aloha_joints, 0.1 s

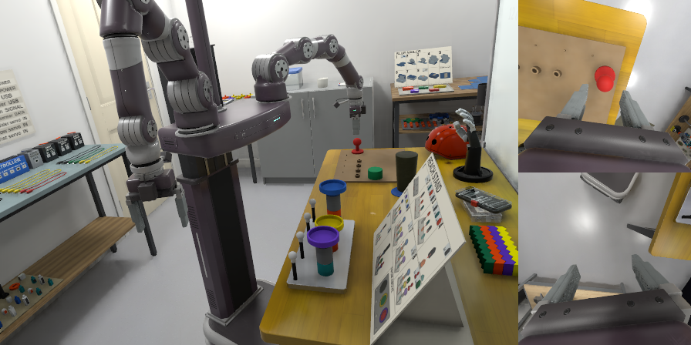R joints 66 28 12 131 -1 8 -14, 170 -446 982, 0 -1 -100, 78 62 0, 94. L joints 81 75 5 59 0 41 -61, 137 703 863, 1 1 -100, -34 94 1, 58. Torso joints 808. Base. Camera 832 -844 1364, -61 70 -37, 78 61 -13
[1.420, 1.304, 0.093, 1.024, 0.003, 0.714, -1.071, 0.62, 1.154, 0.497, 0.213, 2.291, -0.013, 0.134, -0.240, 1.00, 0.808, 0.000, 0.000, 0.000]

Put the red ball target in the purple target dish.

[1.419, 1.308, 0.092, 1.020, 0.004, 0.715, -1.072, 0.62, 1.154, 0.495, 0.214, 2.293, -0.013, 0.133, -0.241, 1.00, 0.808, 0.000, 0.000, 0.000]
